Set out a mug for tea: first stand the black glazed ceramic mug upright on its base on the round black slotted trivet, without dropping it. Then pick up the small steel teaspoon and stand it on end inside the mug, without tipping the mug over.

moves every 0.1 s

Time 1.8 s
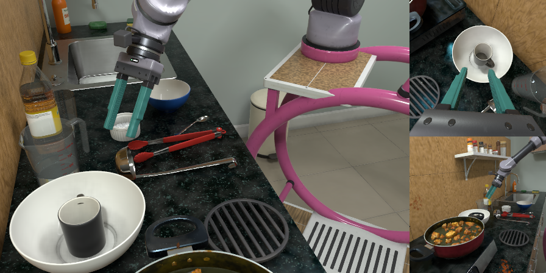C533 R458602410469581450415499552044e544501492

R484528472507482496500
R485530474507483497500
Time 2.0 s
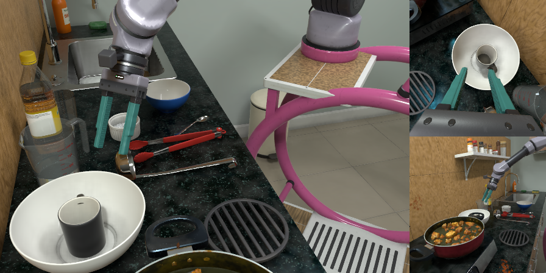C533 R453610402480585452407499537044e537511488

R487531475506486497500
R491529478504490498500
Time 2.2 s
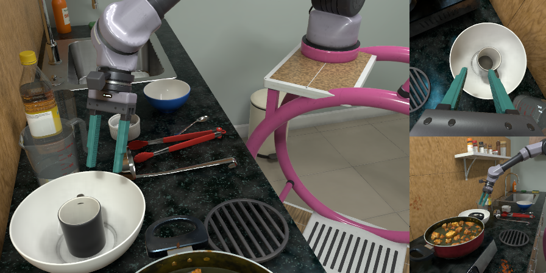C533 R450617397486588454404500528044e531523484

R493526483
R497517488500498500500
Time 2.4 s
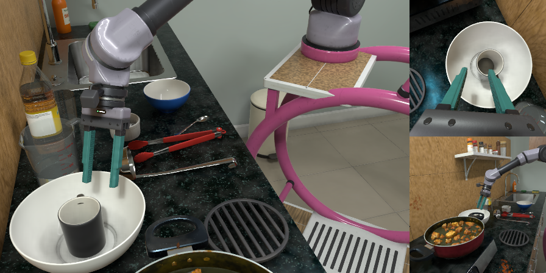C533 R449623394488588455403500526044e528533481

hold
R500499499
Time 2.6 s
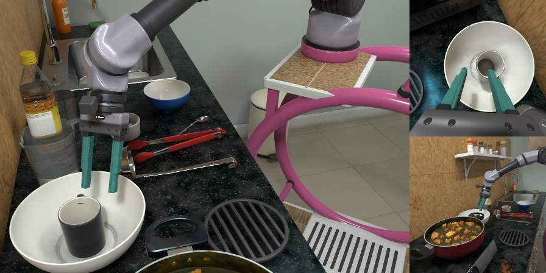C533 R448624393488588455403500525044e527536480

hold
R501499500
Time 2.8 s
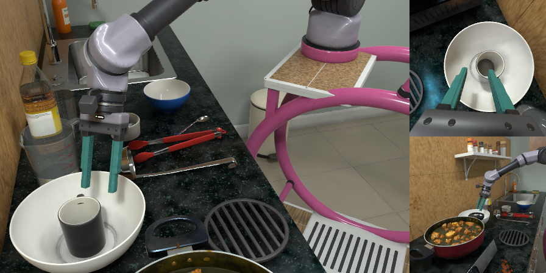C533 R448624393488588455403500525044e527536480

R500506496
R499518490
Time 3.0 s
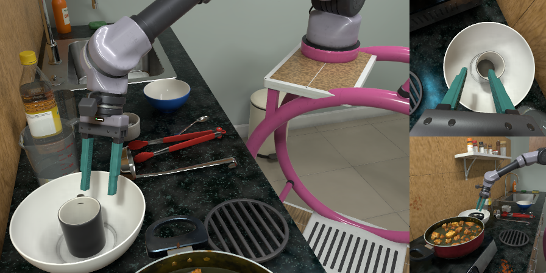C533 R448626392488588455403500525044e527537480

R498528486
R497529485
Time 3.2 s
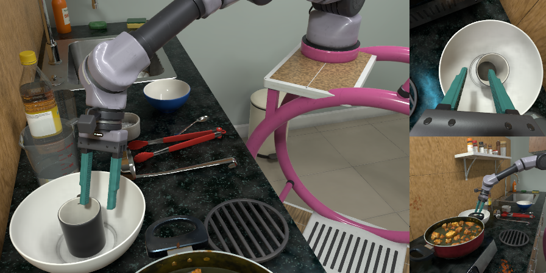C533 R447632389488588455403500525044e526544478

R497527487
R497523489
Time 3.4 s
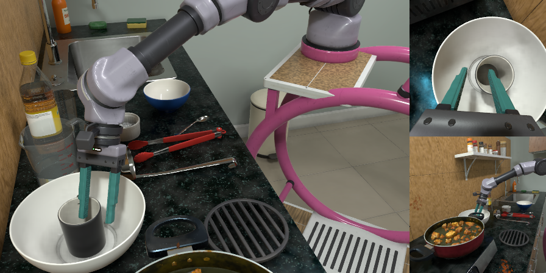C533 R446638386488588455403500525044e525553476

R498514492
R500506496
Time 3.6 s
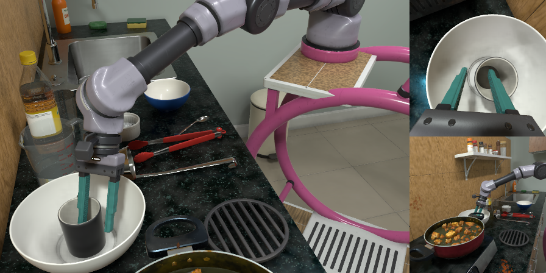C533 R446641385488588455403500525044e524559476

hold
hold
hold
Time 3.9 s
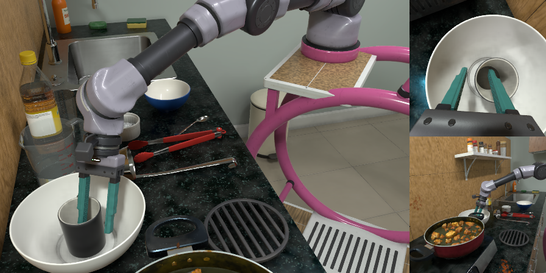C533 R446641384488588455403500525044e524560476

hold
R501498501
R502497501
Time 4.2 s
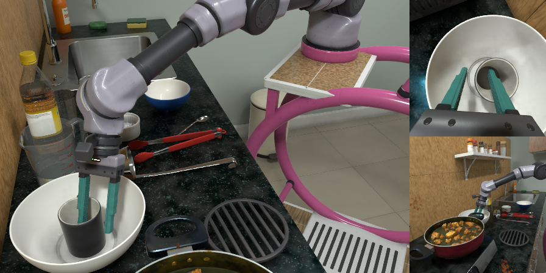C533 R446641385488588455403500525044e524560476

hold
hold
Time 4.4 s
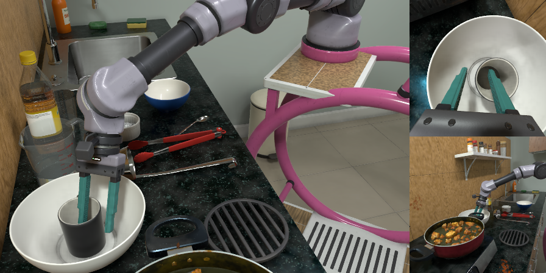C533 R446641385488588455403500525044e524559476

hold
R501498500500500500460
R501498500500500500460
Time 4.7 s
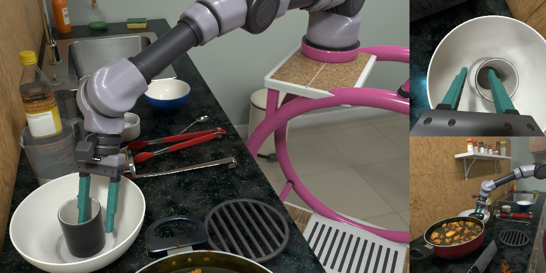C533 R446641384488588455403500525044e524559476

R501498501500500500460
hold
